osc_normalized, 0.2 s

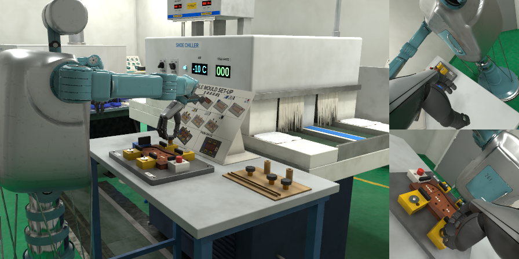R 480 -37 85, -1 1 -100, -99 -12 1, 29, tips 15 25 124, 24 68 126, 7 69 125. L 315 322 153, 0 0 -100, 18 98 0, 64, tips 15 -7 124, 21 -87 126, 4 -86 125. Base. Camera -230 -1279 442, 54 81 -23, 83 -55 1

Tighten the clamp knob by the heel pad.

[-0.005, 0.000, 0.001, -0.008, 0.004, -0.012, 0.43, 0.001, -0.018, 0.001, 0.000, 0.014, 0.001, 0.000, -0.006, 0.000, 0.000, 0.000, 0.000, 0.000, 0.000, 0.000, -0.35, 0.000, 0.000, 0.000, 0.000, 0.000, 0.000, 0.000, 0.000, 0.000, 0.000, 0.000, 0.000]
